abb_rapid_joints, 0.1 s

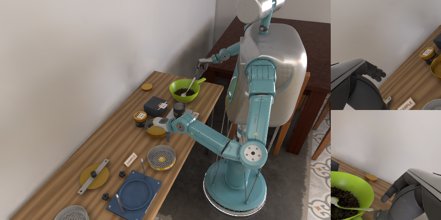R joints -42 57 8 107 57 0 22, 355 -411 137, 39 35 -85, 92 -19 34, 10, tips 15 29 125, 16 64 126, 6 43 74. L joints -3 60 -4 119 50 -43 11, 452 329 248, 28 -10 -95, -90 32 -30, 96, tips 15 12 123, 21 -106 124, 4 -106 125. Torso joints 442. Base. Camera 189 1081 1076, 21 -73 -65, -97 -23 -6
T_ROB_R: MoveAbsJ [-41.5,57.0,8.1,106.6,57.2,-0.5,21.7], vmax, fine, tool0;
T_ROB_R: g_MoveTo 9.9;
T_ROB_R: Set_thumb [15.0,28.8,124.8];
T_ROB_R: Set_index [15.7,64.3,125.7];
T_ROB_R: Set_middle [6.4,43.1,74.2];
T_ROB_L: MoveAbsJ [-3.0,59.6,-3.6,119.2,50.3,-42.7,10.5], vmax, fine, tool0;
T_ROB_L: g_MoveTo 96.0;
T_ROB_L: Set_thumb [15.2,12.0,123.1];
T_ROB_L: Set_index [21.2,-105.7,124.2];
T_ROB_L: Set_middle [4.1,-106.2,125.3];
Set_torso [441.7];
Set_base [0.0,0.0,0.0];

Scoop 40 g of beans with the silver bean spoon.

T_ROB_R: MoveAbsJ [-38.4,56.0,5.3,105.6,55.0,-0.3,19.6], vmax, fine, tool0;
T_ROB_R: g_MoveTo 10.2;
T_ROB_R: Set_thumb [15.1,28.6,124.9];
T_ROB_R: Set_index [15.6,64.4,125.7];
T_ROB_R: Set_middle [6.3,43.2,73.6];
T_ROB_L: MoveAbsJ [-3.0,59.6,-3.7,119.2,50.3,-42.8,10.5], vmax, fine, tool0;
Set_base [0.0,0.2,0.0];
